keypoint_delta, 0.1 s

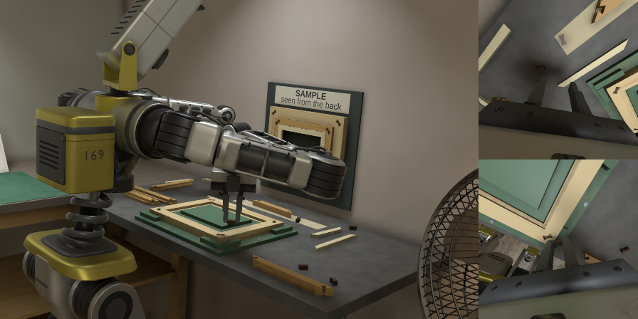R 8 397 1317, 1 100 0, 100 -1 -5, 19. L -35 401 1798, 0 100 -1, -11 -1 -99, 42. Base. Camera 1339, 1 19 98, 100 -7 0

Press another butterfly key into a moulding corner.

R479500503515500499480501502 L504501531519501504479499502 B500500500
